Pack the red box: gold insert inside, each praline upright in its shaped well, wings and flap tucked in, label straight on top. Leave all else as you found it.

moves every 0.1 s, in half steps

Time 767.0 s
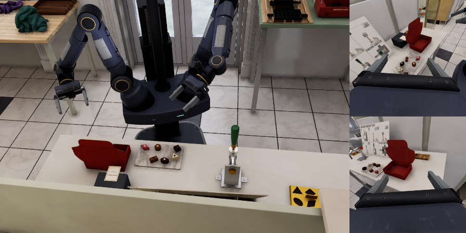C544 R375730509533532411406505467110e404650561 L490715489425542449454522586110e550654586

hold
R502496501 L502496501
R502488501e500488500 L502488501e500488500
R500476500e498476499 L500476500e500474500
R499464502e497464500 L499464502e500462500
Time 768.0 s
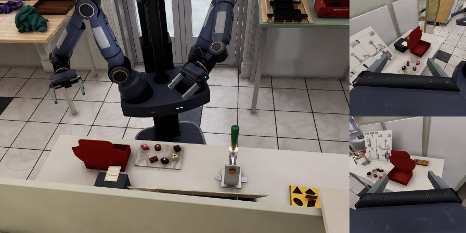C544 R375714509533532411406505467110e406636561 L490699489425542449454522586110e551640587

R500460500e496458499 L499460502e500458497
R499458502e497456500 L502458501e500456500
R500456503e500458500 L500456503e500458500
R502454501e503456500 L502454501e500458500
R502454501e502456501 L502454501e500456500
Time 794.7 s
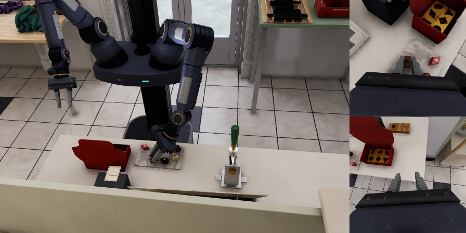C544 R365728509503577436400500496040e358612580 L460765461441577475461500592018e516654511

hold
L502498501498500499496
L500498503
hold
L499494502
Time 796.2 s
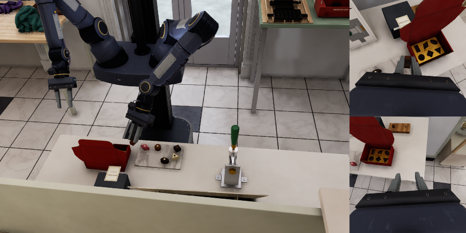C544 R365728509503577436400500496040e358612581 L440743468465577447417500555017e520646517

L415514535499434502500e393550440
L425526532497440500500e381558446
L443528521498456499500
L468524504498472499500
L484518491500484500500
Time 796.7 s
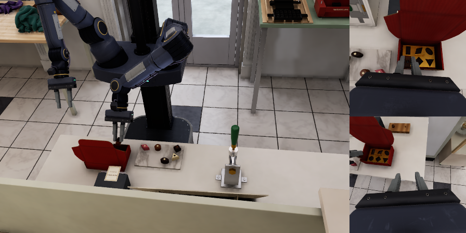C544 R365728509503577436400500496040e358612580 L425749473488577437402500518017e496657506

L490518483
L494516474500498500500
L495514472
L495514472
L497510480
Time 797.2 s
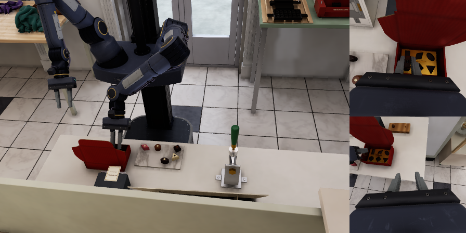C544 R365728509503577436400500496040e358612580 L423753467490577437401500516017e492662504

hold
hold
hold
L497510480
L494520461
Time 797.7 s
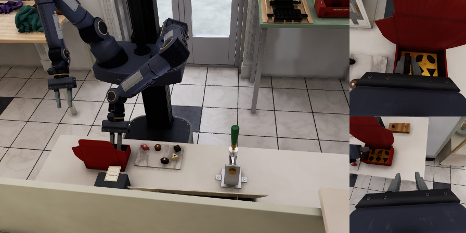C544 R365728509503577436400500496040e358612580 L422754464489577437401500516017e492663504

L495528459
L495530469
L498532486
L500530497
L502524501
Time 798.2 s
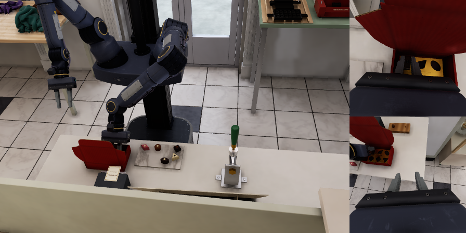C544 R365728509503577436400500496040e358612581 L421763457490577437401500516017e489670502

L502520501500498500510
L502512501500498500504
L502510501
hold
L502498501500500500496
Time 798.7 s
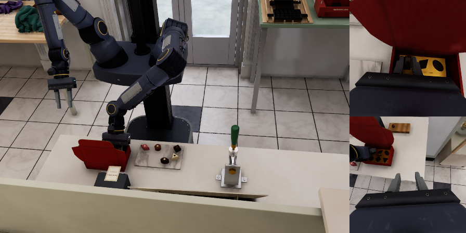C544 R365728509503577436400500496040e358612580 L421766457490577436401500515021e488673502

hold
hold
hold
hold
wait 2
L501476506
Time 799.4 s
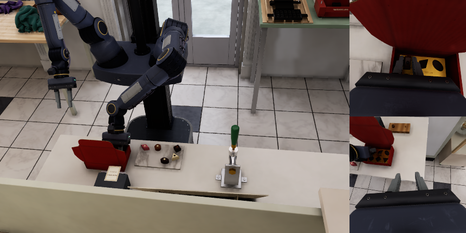C544 R365728509503577436400500496040e358612581 L421765457490577436401500515023e488672502

L502452511
L505434531
L511436550500500500524
L524438562500502500500
L543450560
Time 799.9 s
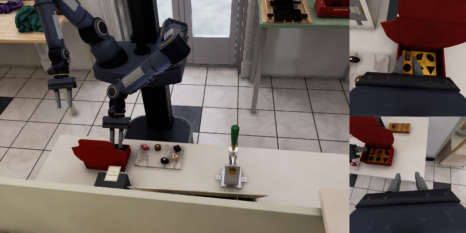C544 R365728509503577436400500496040e358612580 L425750468489576436401500517023e493660505

L580470550500504500500
L612488539502506501500e603468528
L635498531502506501500
L639502529500506500500
L638502531500508500500
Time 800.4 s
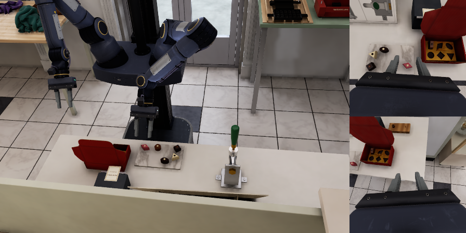C544 R365728509503577436400500496040e358612580 L455747477486576437402500522047e518650514

L638502531501508498500
L635502528501508498500
L629502526500506500500
L605504522500506500500
L577506513
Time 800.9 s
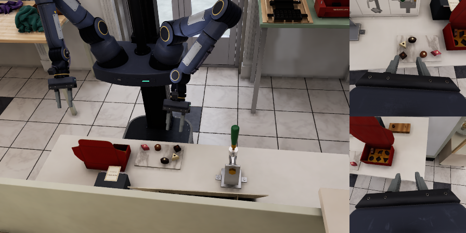C544 R366728509503577436400500496040e358612580 L487748484482577438404500528047e543643535

L540512499500502500500
L517518490
L501524486
L496522485
L495514489
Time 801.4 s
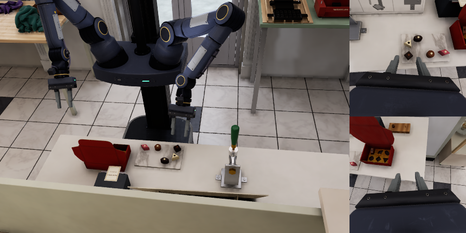C544 R365728509503577436400500496040e358612580 L490753480482577439404500528047e547648535

hold
hold
hold
L492514487
L485532469
L483542468
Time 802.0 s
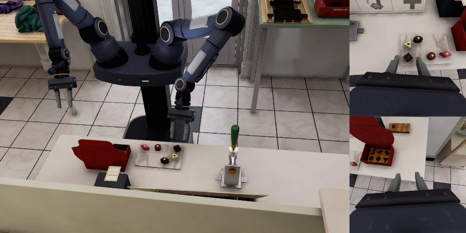C544 R365728509503577436400500496040e358612580 L488757477481577438404500528047e546652531

L489540475
L492534487
L495528496500500500496
L499516502
hold
